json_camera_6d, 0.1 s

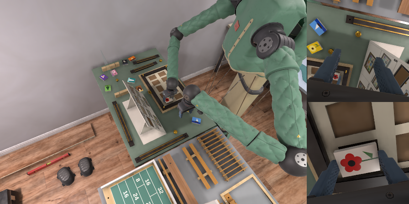R 124 -27 1501, -7 53 85, 88 -36 30, 67. L 194 69 1081, 0 56 83, -90 37 -25, 58. Base. Camera 1267, 1 -56 -83
{"right": {"position": [0.124, -0.027, 1.501], "rotation": [-0.462, -0.769, 0.441, 0.883, -0.358, 0.302], "gripper": 0.067}, "left": {"position": [0.194, 0.069, 1.081], "rotation": [0.442, 0.746, -0.498, -0.897, 0.366, -0.247], "gripper": 0.058}, "base": [0.000, 0.000, 0.000]}

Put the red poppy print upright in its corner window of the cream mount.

{"right": {"position": [0.124, -0.025, 1.505], "rotation": [-0.463, -0.769, 0.441, 0.883, -0.358, 0.303], "gripper": 0.063}, "left": {"position": [0.194, 0.069, 1.081], "rotation": [0.442, 0.746, -0.497, -0.897, 0.367, -0.247], "gripper": 0.058}, "base": [0.000, 0.000, 0.000]}
